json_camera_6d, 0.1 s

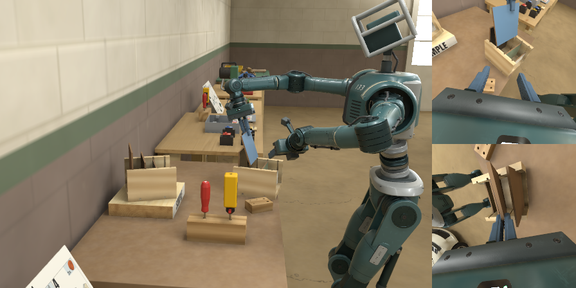R 132 -45 1902, 28 96 7, -91 25 34, 5. L 234 39 1645, -27 31 91, 95 -6 31, 60. Base. Camera 680, 1 -97 -25
{"right": {"position": [0.132, -0.045, 1.902], "rotation": [-0.312, 0.157, -0.937, -0.906, 0.247, 0.343], "gripper": 0.005}, "left": {"position": [0.234, 0.039, 1.645], "rotation": [-0.154, -0.948, 0.278, 0.949, -0.063, 0.308], "gripper": 0.060}, "base": [0.000, 0.000, 0.000]}

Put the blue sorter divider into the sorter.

{"right": {"position": [0.132, -0.039, 1.904], "rotation": [-0.312, 0.156, -0.937, -0.906, 0.247, 0.343], "gripper": 0.000}, "left": {"position": [0.234, 0.039, 1.645], "rotation": [-0.153, -0.948, 0.279, 0.949, -0.063, 0.308], "gripper": 0.060}, "base": [0.000, 0.000, 0.000]}
